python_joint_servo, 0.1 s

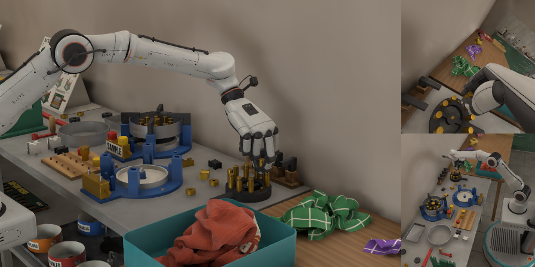R joints 21 47 61 -62 76 69, 726 -385 900, 5 -2 -100, -9 -100 2, 3, tips 22 53 176, 34 78 178, 8 77 178, -14 61 80, -31 60 72. Torso joints 437. Base. Camera -455 -1437 1513, 64 70 -31, 74 -68 -1
arm.servo_j([0.362, 0.812, 1.059, -1.078, 1.333, 1.211])
arm.gripper.move(0.003)
arm.move_thumb(0.022, 0.053, 0.176)
arm.move_index(0.034, 0.078, 0.178)
arm.move_middle(0.008, 0.077, 0.178)
arm.move_ring(-0.014, 0.061, 0.080)
arm.move_little(-0.031, 0.060, 0.072)
torso.move(0.437)
base.move(0.000, 0.000, 0.000)

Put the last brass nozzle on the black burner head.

arm.servo_j([0.356, 0.816, 1.087, -1.096, 1.304, 1.257])
arm.gripper.move(0.000)
arm.move_thumb(0.022, 0.063, 0.173)
arm.move_index(0.032, 0.072, 0.176)
arm.move_middle(0.008, 0.072, 0.176)
arm.move_ring(-0.014, 0.061, 0.079)
